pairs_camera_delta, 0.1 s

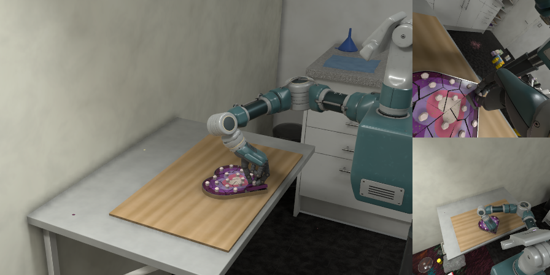R 149 135 1658, -2 91 41, 100 2 0, 4, tips 15 38 124, 24 54 125, 6 60 125, -10 43 56, -22 42 51. Base. Camera 849, 2 -91 -41

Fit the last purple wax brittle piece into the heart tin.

position x=-1 y=-1 z=+0 rotation rx=-0.7 ry=-3.2 rz=+2.0 grip=-4 thumb thumb_x=+1 thumb_y=+9 thumb_z=-3 index index_x=-1 index_y=-4 index_z=-1 middle middle_x=+0 middle_y=-5 middle_z=-2 ring ring_x=+0 ring_y=+0 ring_z=+0 little little_x=+1 little_y=-1 little_z=+1 | base forward=+0 left=+0 turn_left=+0.0
